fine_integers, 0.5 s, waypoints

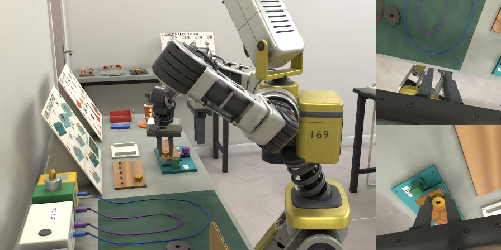R 407 -192 880, 2 -20 -98, 100 10 0, 24. L 243 98 1031, 0 0 -100, 35 -94 0, 21. Base. Camera 51 1285 1413, 18 -94 -28, -98 -18 -1
40676,-19231,88011,20083,22108,-2012,2444,24325,9796,103121,30872,5638,23,2088,0,0,0

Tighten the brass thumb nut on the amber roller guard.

40756,-19058,87974,20304,21921,-2033,3936,24301,9814,103132,30868,5636,19,2088,8,4,-2
